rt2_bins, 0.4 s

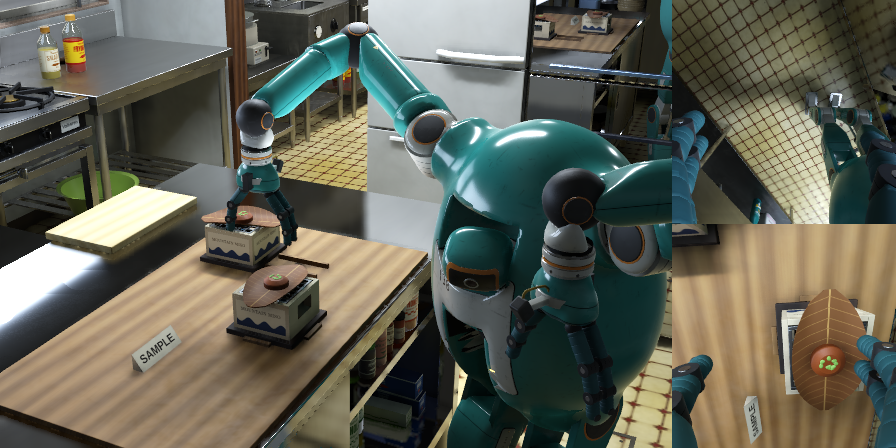R 282 -469 189, 0 0 -100, -53 85 0, 122, tips 0 -71 145, 12 69 147, -12 69 146. L 281 338 295, 0 0 -100, 0 -100 0, 126, tips 0 75 145, 12 -74 147, -12 -74 147. Base. Camera 984 972 896, -48 -78 -40, -85 52 -1

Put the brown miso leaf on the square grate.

0 123 80 129 128 128 128 7 128 128 128 128 128 128 128 128 128 128 128 128 128 128 128 0 128 128 128 128 128 128 128 128 128 128 128 128
